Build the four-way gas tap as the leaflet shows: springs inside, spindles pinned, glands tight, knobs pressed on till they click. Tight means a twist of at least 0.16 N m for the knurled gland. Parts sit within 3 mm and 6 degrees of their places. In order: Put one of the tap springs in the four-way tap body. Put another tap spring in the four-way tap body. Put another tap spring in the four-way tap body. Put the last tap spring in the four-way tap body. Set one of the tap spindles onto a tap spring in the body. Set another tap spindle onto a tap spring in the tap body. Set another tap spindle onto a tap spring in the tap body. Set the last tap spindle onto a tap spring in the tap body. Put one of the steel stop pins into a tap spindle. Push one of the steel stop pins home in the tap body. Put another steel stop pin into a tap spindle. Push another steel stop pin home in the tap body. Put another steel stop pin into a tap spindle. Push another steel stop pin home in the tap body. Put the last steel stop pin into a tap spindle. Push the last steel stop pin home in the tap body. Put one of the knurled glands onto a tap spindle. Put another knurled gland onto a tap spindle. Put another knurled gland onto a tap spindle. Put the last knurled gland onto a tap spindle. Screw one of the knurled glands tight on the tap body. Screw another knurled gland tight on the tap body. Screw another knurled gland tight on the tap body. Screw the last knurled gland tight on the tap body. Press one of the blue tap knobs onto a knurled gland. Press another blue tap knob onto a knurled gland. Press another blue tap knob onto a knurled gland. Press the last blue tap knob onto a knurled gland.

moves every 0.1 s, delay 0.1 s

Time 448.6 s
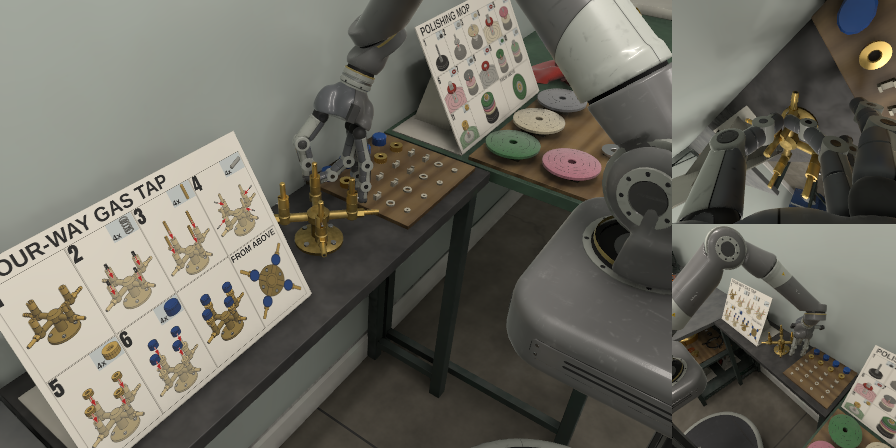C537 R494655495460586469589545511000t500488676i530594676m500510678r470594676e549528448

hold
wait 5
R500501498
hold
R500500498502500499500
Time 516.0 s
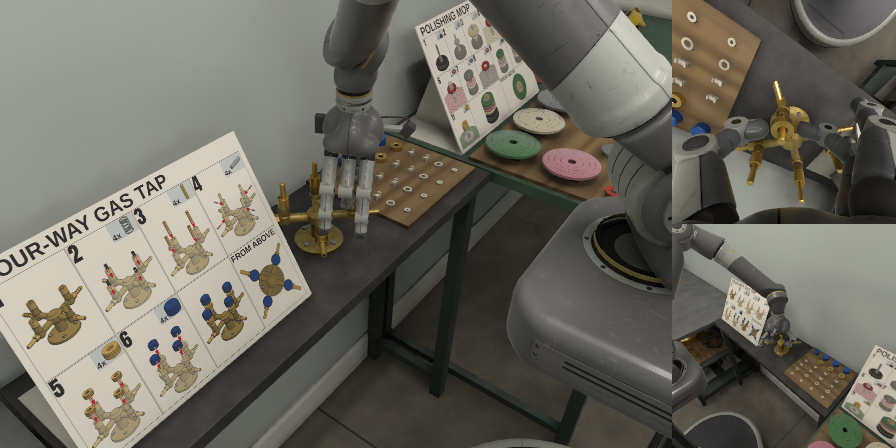C537 R510653475499600500486499401036t500468658i530601674m500528660r470601673e528521401

R500483501500490500500i500516490r500520487
R500472501500491500500t500501500i500514490r500515489
R501468503500493500500i500512491r500509493
R503470510500495500500i500509493
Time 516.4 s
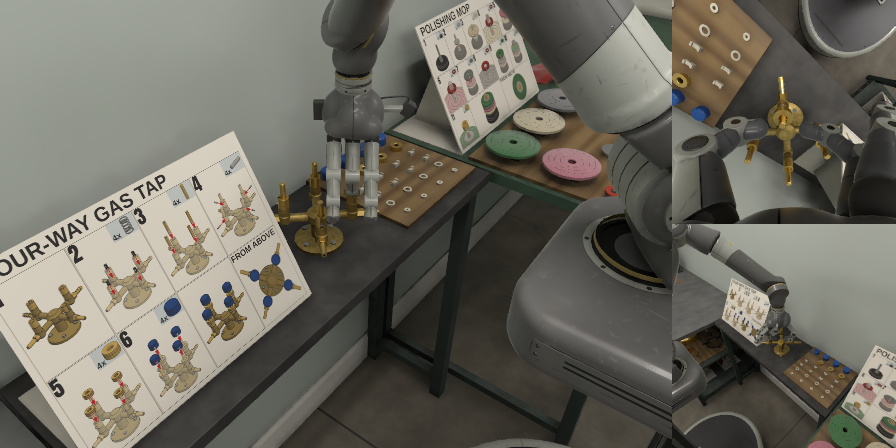C537 R511642476499600500500500400037t500469658i530620661m500529660r470622659e534515399

R506480521499497500500
R509492533
R509499540499500499500
R510501541499500499500i500501499
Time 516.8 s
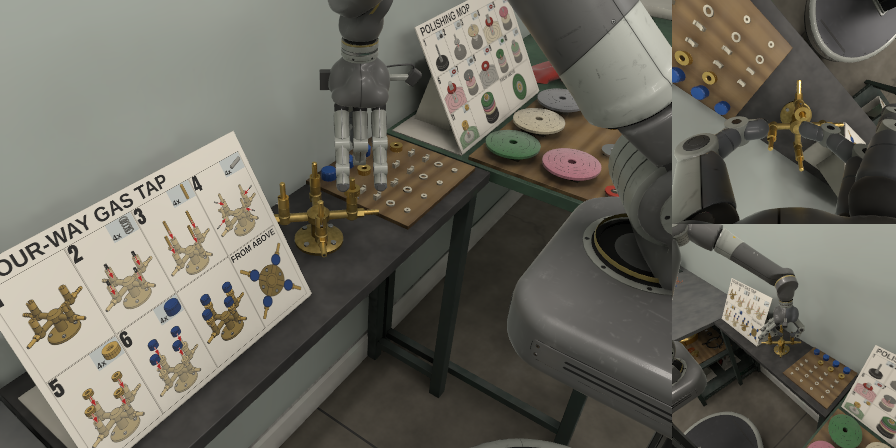C537 R514637489500600498503498400036t500469658i530624658m500529660r470624657e534517408

R511501540499500500500r500500499
R511502540
R512504540r500501499
R512508539500500501500r500505496
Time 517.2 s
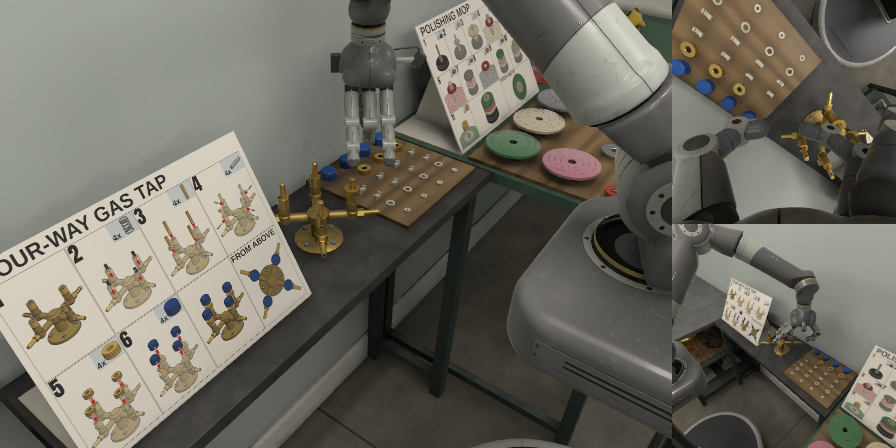C537 R519638507500600497503497400036t500469658i530625657m500529660r470621661e532524422

R514511538r500505496
R515513537m500499500r500503497
R515514535
R515516534
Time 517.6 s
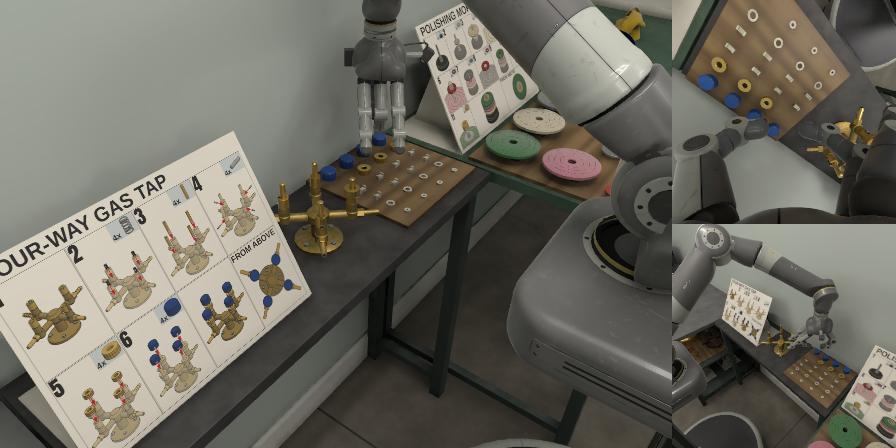C537 R525643524500600496503496400036t500469658i530625657m500528660r470623658e533533437

R515517534r500503497
R516517535
R516517535
R515517535
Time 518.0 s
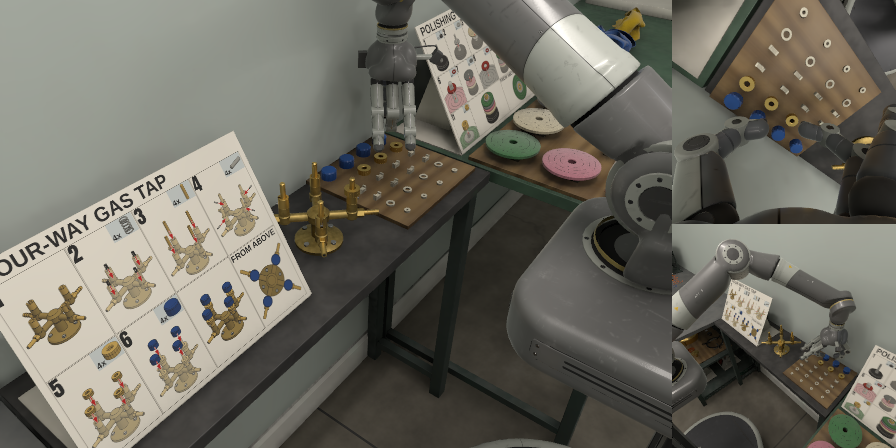C537 R532651539499600496503496400036t500469658i530625657m500528660r470623659e536544451

R514518533
R513520529
R509524519r500503497
R504526509501500500500
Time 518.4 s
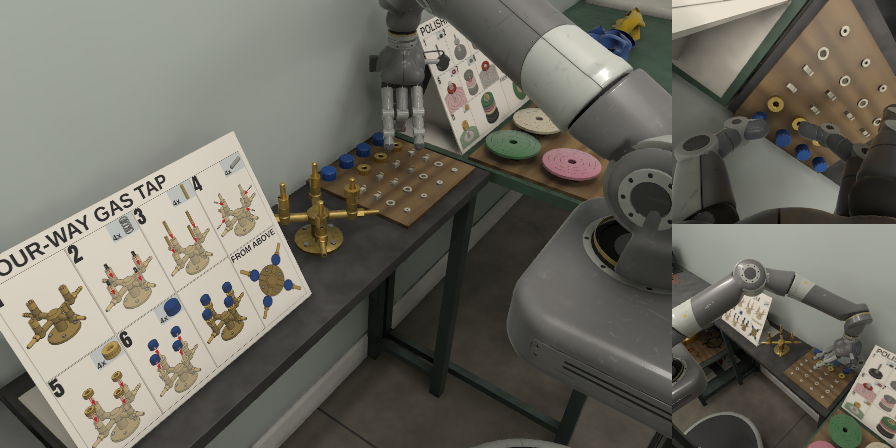C537 R538661552499600496503496400036t500469658i530625657m500528660r470623659e541556462

R501521503
R500515501
R500508500
hold
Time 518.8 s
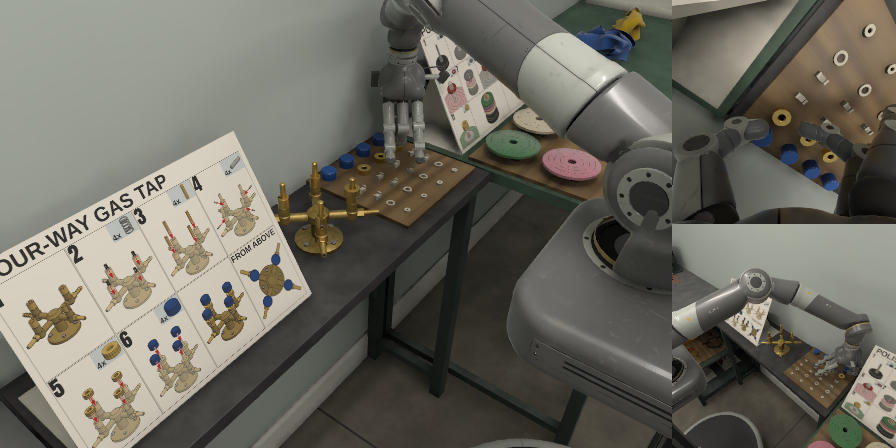C537 R538668553500600496503496400036t500469658i530625657m500528660r470622659e541560464

hold
hold
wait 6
R500502500
R500505500
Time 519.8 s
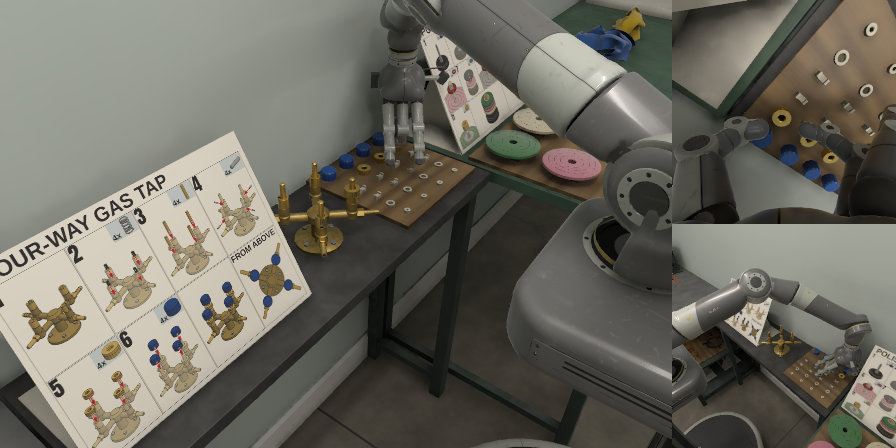C537 R538668553499600497503497400036t500469658i530625657m500528660r470622659e541560464

R499506500
R499506500500499500500
R500506500
R500505501
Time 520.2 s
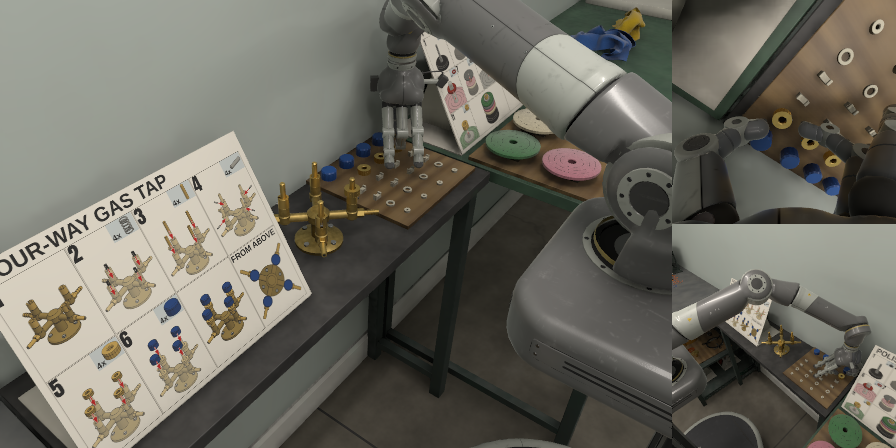C537 R538671553500600497504497400036t500469658i530625657m500528660r470622659e541562464

R499505501
R500505500
R500505500
R500504500
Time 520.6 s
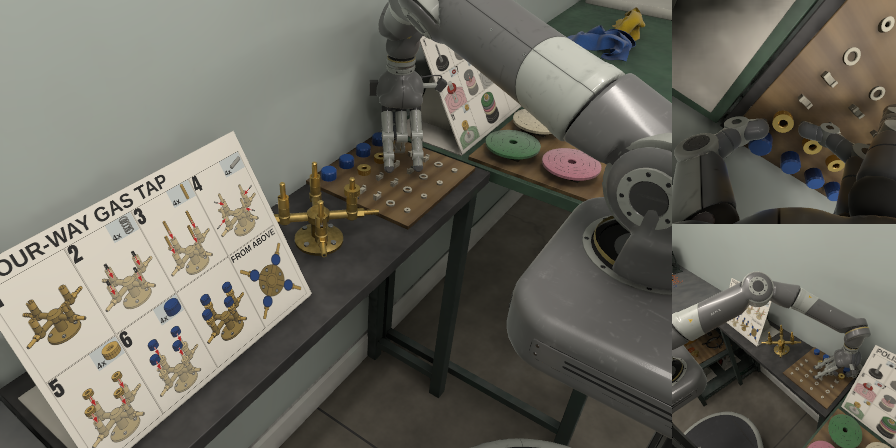C537 R538673553500600497504497400036t500469658i530625657m500528660r470622659e541564465

R500503500
R500503499
R500503499
R500504500
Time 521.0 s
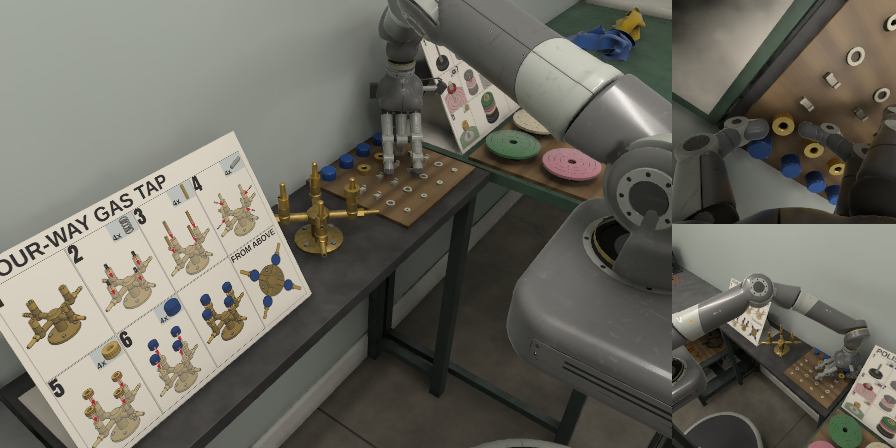C537 R538674553499600497504497400036t500469658i530625657m500528660r470622659e540565465

hold
R501502500
R500501500
R500502500
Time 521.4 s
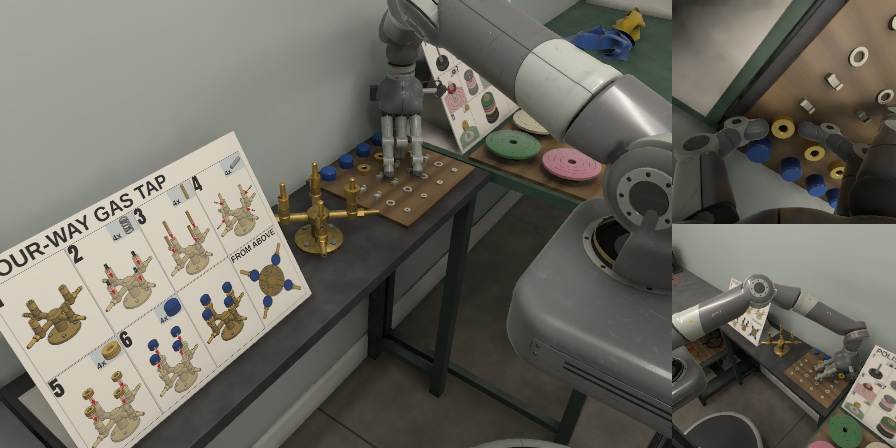C537 R538676553499600497504497400035t500469658i530625657m500528660r470622659e540565465

hold
R500500500
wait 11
R500501500t500504501m500495500r500502498
Rt500505500
Rm500495500
Rt500504500m500495500r500503497
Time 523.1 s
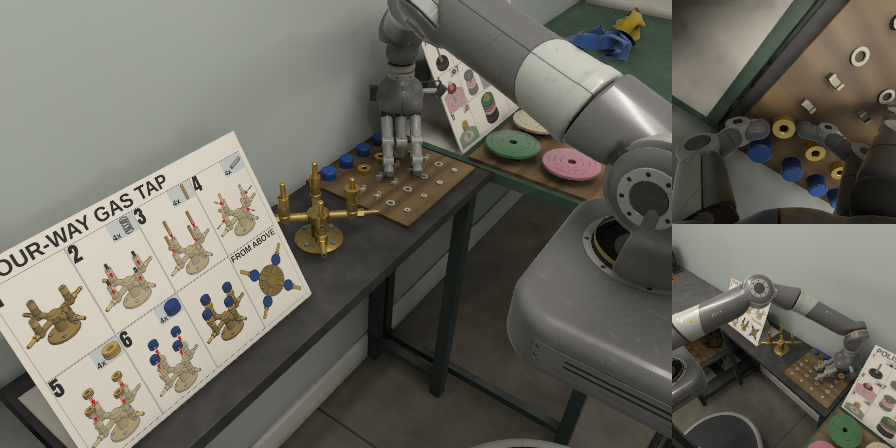C537 R538676553499600497504497400029t500472658i530625657m500524660r470621660e540565465

Rt500503500m500495500
Rt500499500m500498499
Rt500500499i500497503m500496498r500502498
Rt500502498i500493506m500493496r500498502
Rt500503498i500493506r500494505
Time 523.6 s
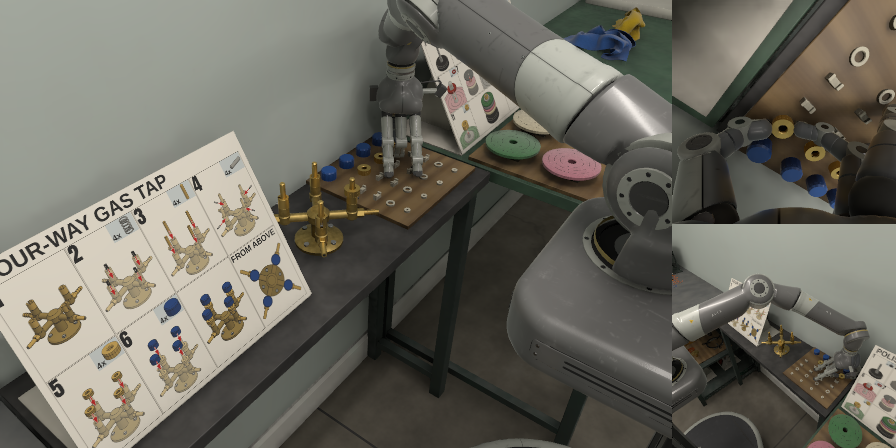C537 R538676553499600497504497400025t500473657i530622659m500521660r470619662e540565465

Rt500505499i500492506m500492497r500492506
Rt500505499i500492506r500492506
Ri500492506r500493505
Rt500505498i500492506r500493505
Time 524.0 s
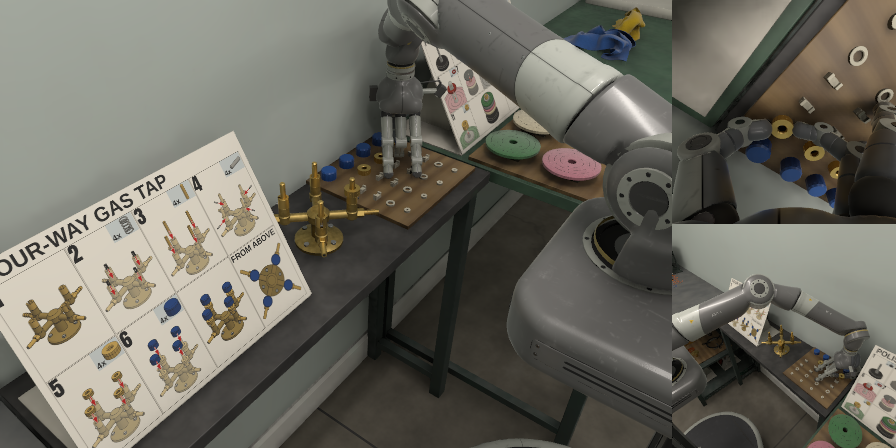C537 R538676553500600496504496400024t500473658i530616664m500521660r470615666e541566465

Ri500492505r500493505
Ri500492505r500493505
Ri500492505r500494504
R501500501i500492505
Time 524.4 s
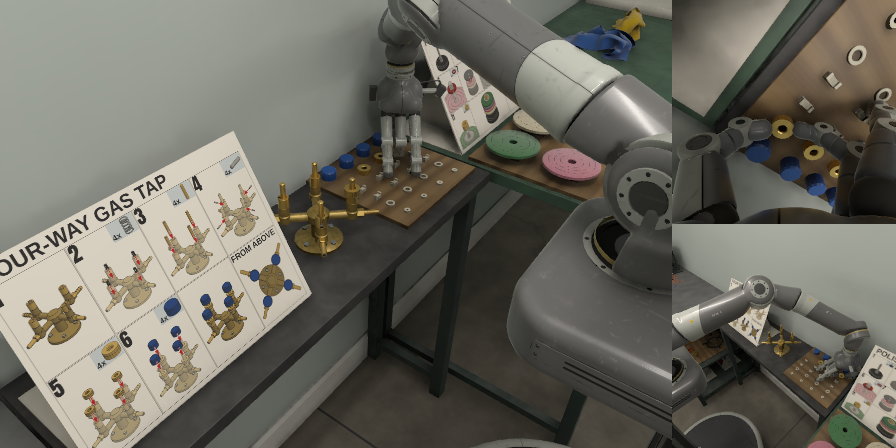C537 R538675553500600495504495400024t500473657i530612667m500521660r470613667e541566466

R501498501
R501496501i500492505r500495503
R500496501i500492505r500495503
R500497501i500492505r500495503
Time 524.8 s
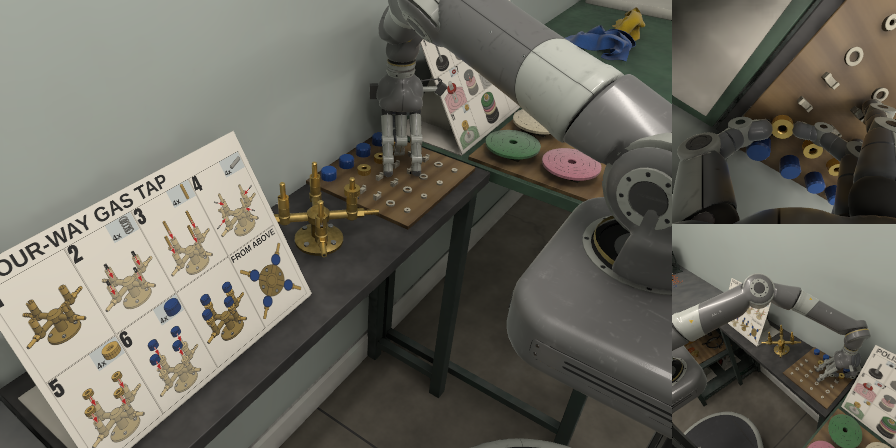C537 R538674553500600496504496400024t500473657i530606671m500521660r470607670e541565465

Ri500492504r500495503
hold
hold
R500493500i500493503r500497502
R500485500
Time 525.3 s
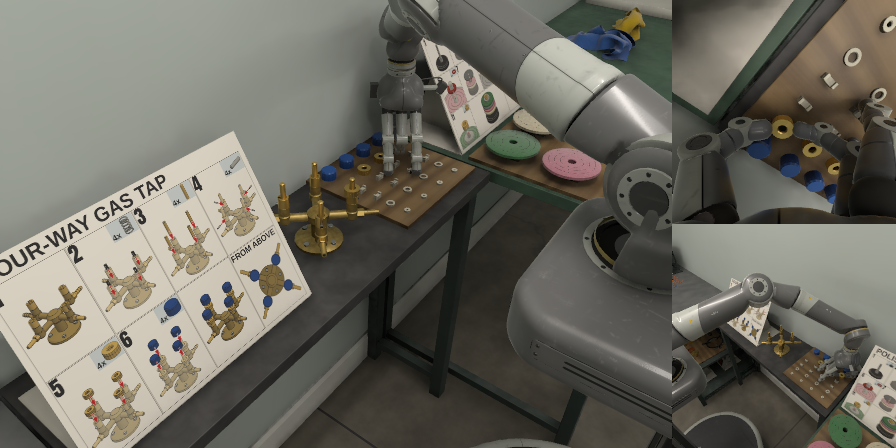C537 R538673553500600496504496400024t500473657i530603672m500521660r470604672e541563465

R499476499i500493503
R499470497
R497469493500499500500r500501499
R495472489
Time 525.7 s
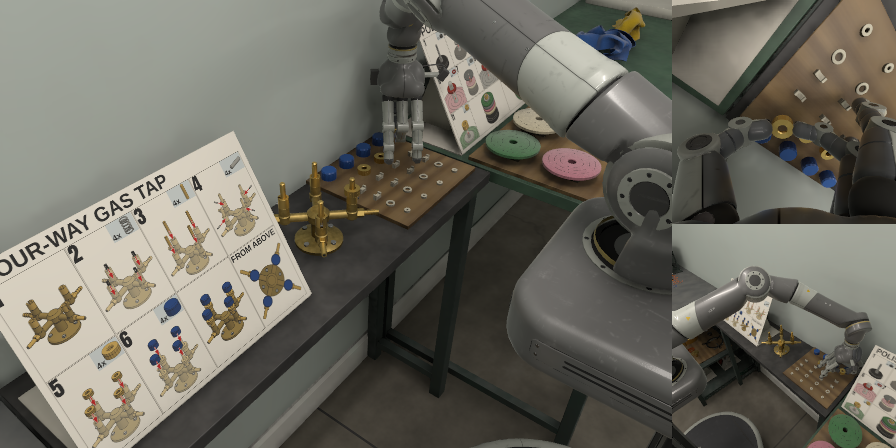C537 R538662552499600497504497400024t500473657i530595676m500521660r470602674e540555461

R491476484500499500500
R489479480500498500500r500498501
R488480478
R487480477499499500500
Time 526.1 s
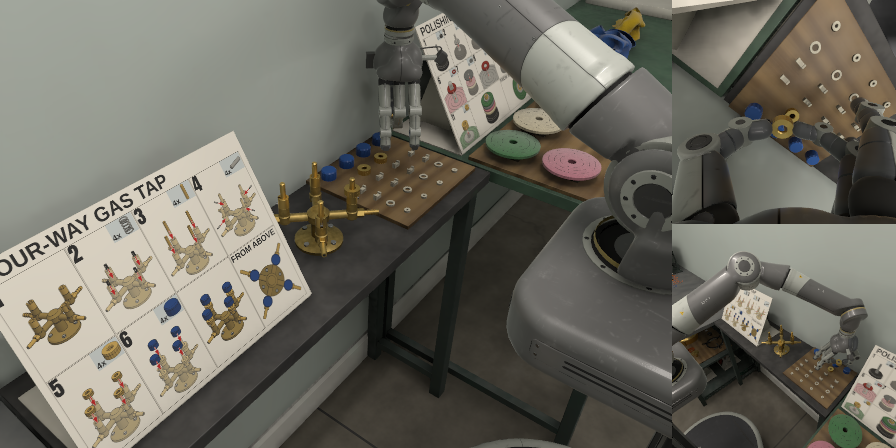C537 R533652544499600498507498400024t500473657i530595676m500521660r470602673e537545452

R486480477499498500500
R486480477
R487481477500498500500
R487482477
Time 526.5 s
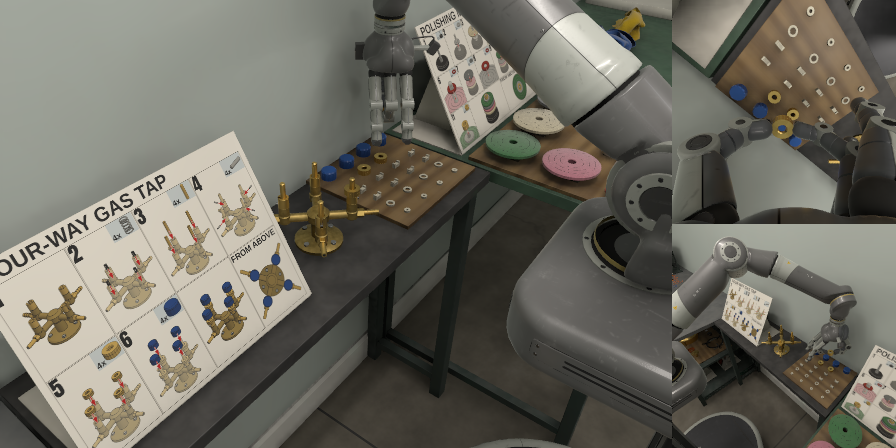C537 R527643534499600498509498400024t500473657i530595676m500521660r470600674e534536442

R485484477
R483487477499499500500
R483490476
R483492475500499499500
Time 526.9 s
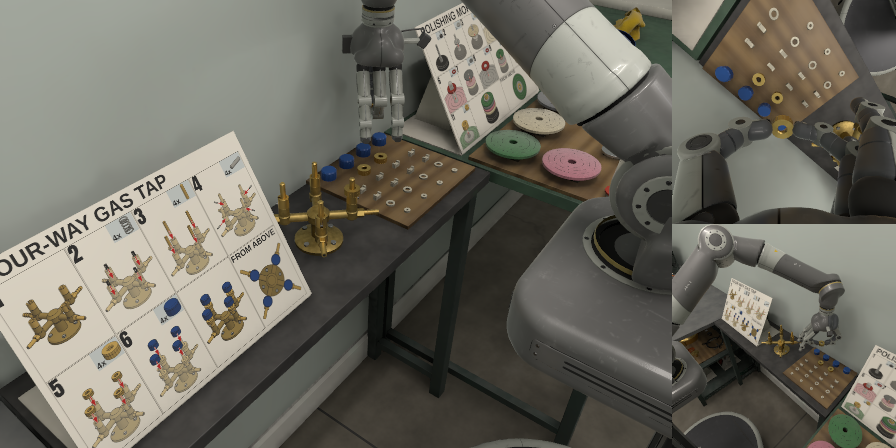C537 R520636523498600498510498401024t500473657i530595676m500521660r470600674e532530432

R481494475
R480496475
R481498475
R480498475
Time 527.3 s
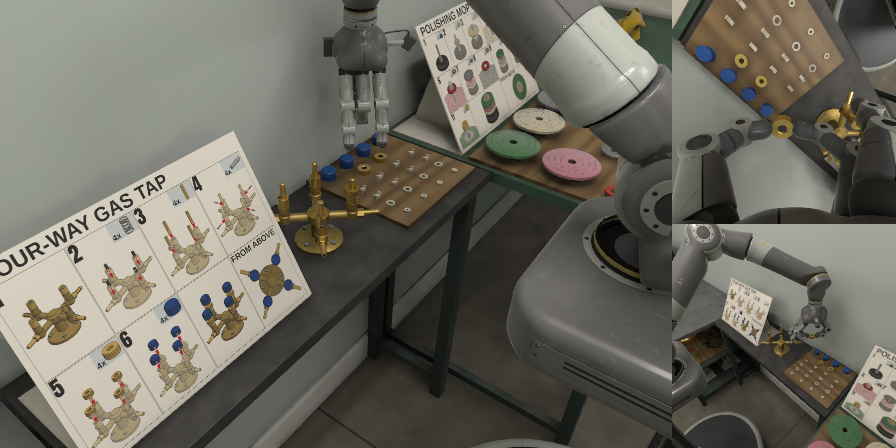C537 R512634512499600498511498401024t500473657i530595676m500521660r470600674e530526422

R480499474
R480500474
R480499474
R480498475
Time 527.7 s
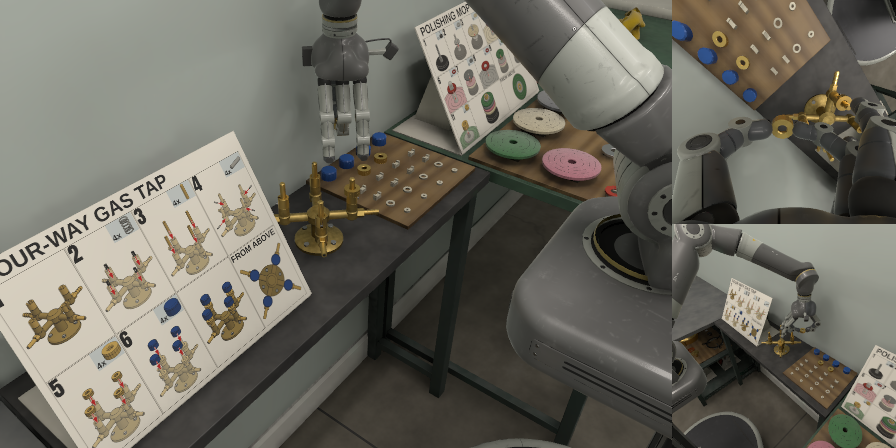C537 R503634500499600498511498401024t500473657i530595676m500521660r470600674e528524414

R482499478
R485499482
R489499486
R493500490
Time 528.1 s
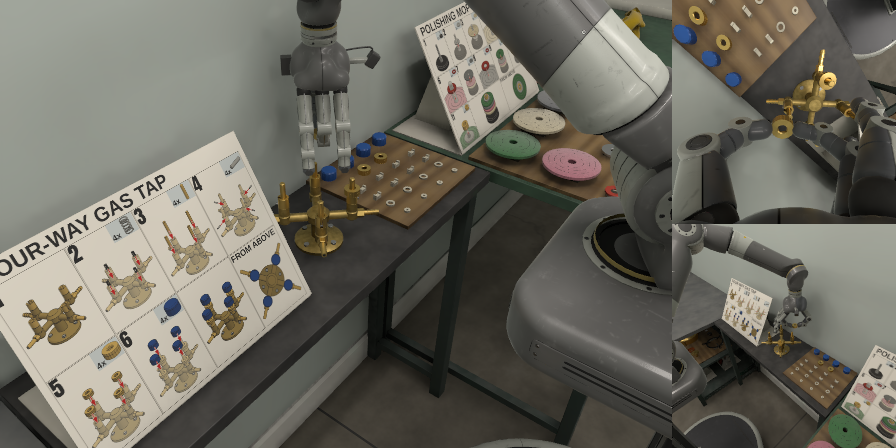C537 R495633491499600498511498401024t500473657i530595676m500521660r470600674e528523408

R496500495
hold
hold
hold
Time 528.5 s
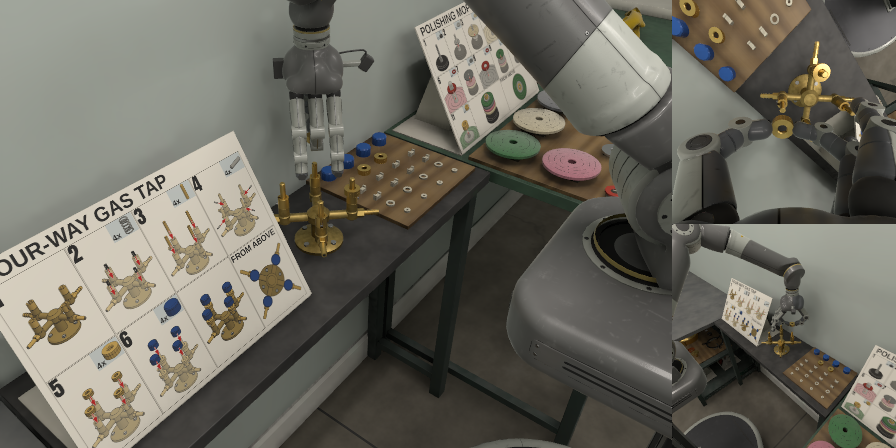C537 R494633489499600498511498401024t500473657i530595676m500521660r470600674e527523407

hold
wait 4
R500502500
R500505500
R500509499
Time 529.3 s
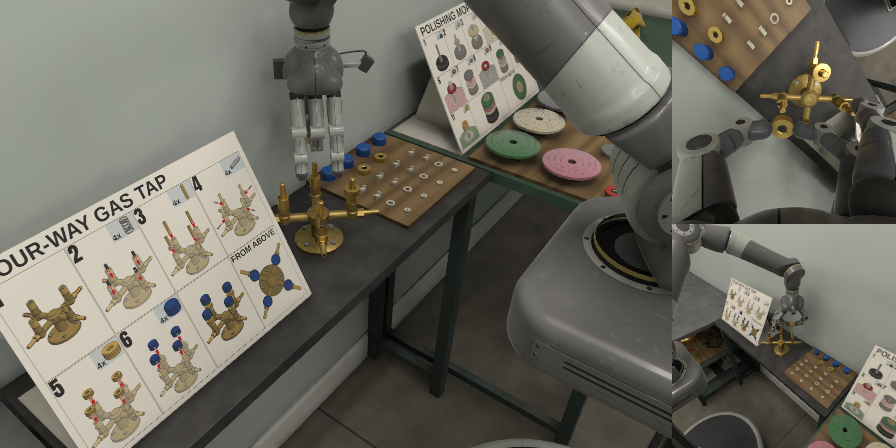C537 R494634489499600498511498401024t500473657i530595676m500521660r470600674e527523407

R500511499
R501512500
R501512500
R500512500
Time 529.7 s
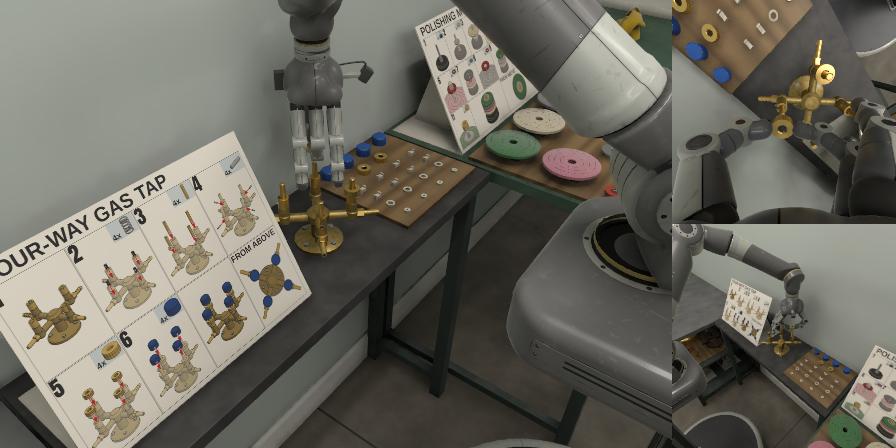C537 R494640489499600498511498401024t500473657i530595676m500521660r470600674e525525408

R499511500
R499510500
R500509500
R500506500
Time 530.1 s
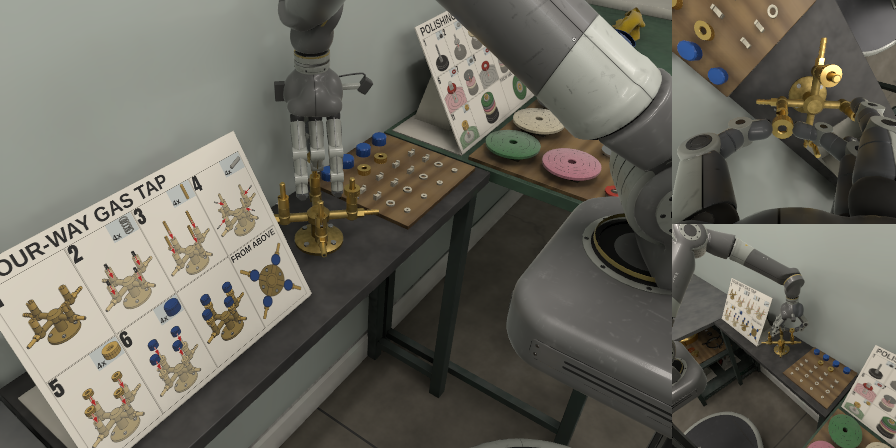C537 R494644489499600498511498401024t500473657i530595676m500521660r470600674e524527409

R500504500
hold
hold
hold
hold
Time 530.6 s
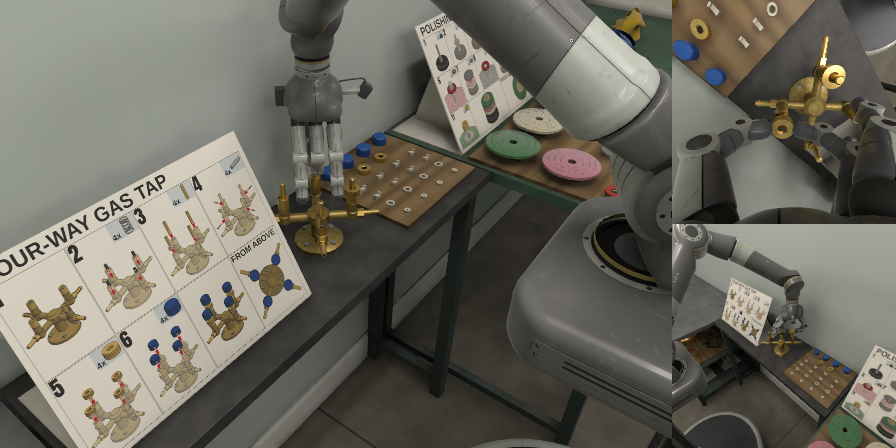C537 R494646489499600498511498401024t500473657i530595676m500521660r470600674e523528409

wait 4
R500500500
R500501500
R500503500
R500503500
R501503500
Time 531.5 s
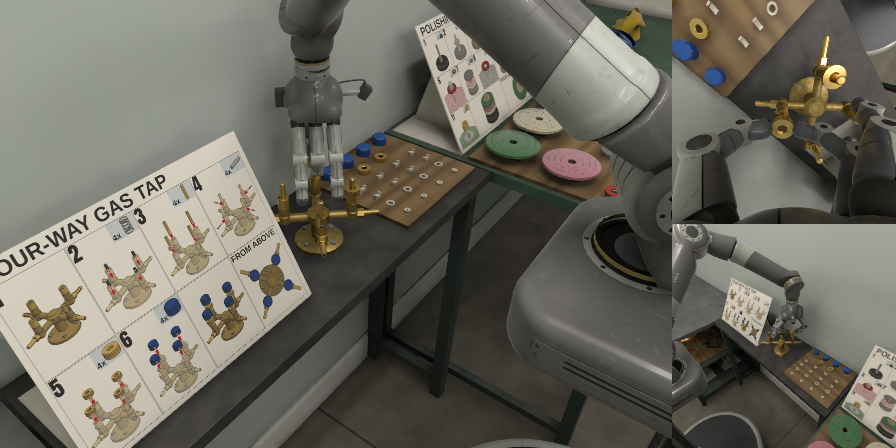C537 R494647489499600498511498401024t500473657i530595676m500521660r470600674e523528409

R501503500
R500503500
R500504500
R500504500
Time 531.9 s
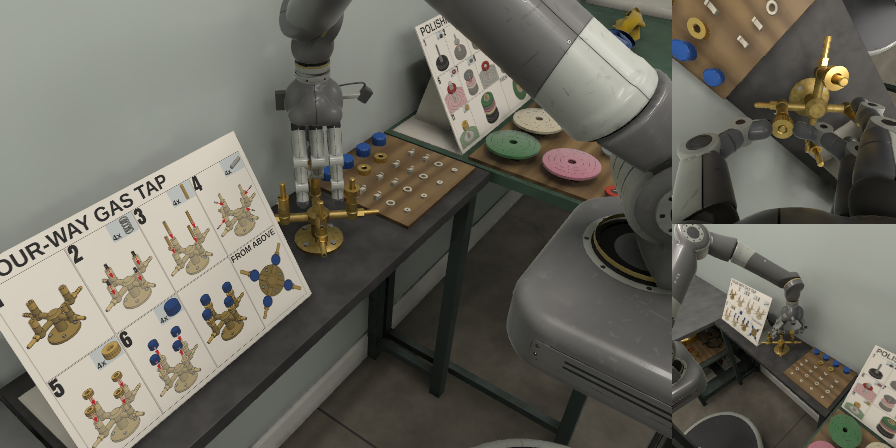C537 R494648489499600498511498401024t500473657i530595676m500521660r470600674e522529410

R500505500
R500505500
R500504500
R500504500
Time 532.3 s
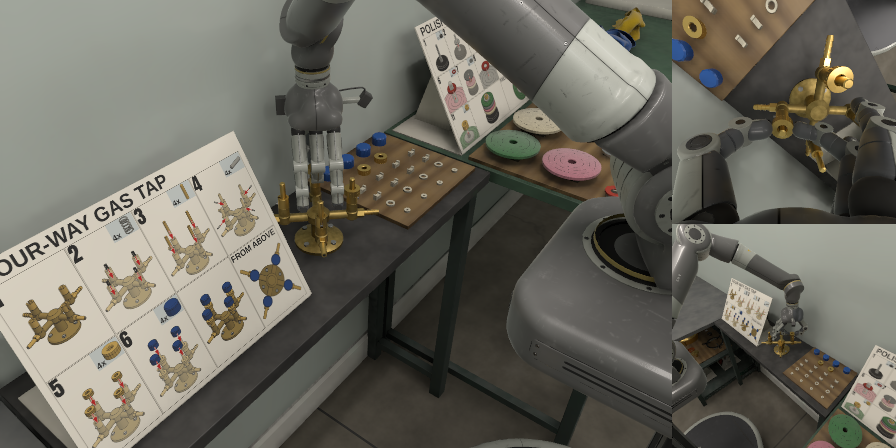C537 R494650489499600498511498401024t500473657i530595676m500521660r470600674e522530410

R500503500
R500502500
R500502500
R500502500
